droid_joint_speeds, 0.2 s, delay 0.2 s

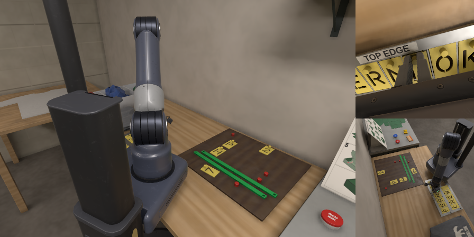R joints -30 43 122 10 14 43, 304 151 33, -1 4 -100, -39 -92 -4, 11. Torso joints 549. Base. Camera -420 -342 625, 80 40 -45, 44 -90 -1

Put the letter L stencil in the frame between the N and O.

[-0.18, 0.04, -0.07, -0.92, 0.12, 1.07, 0.94, 0.000, 0.000, 0.000, 0.00]
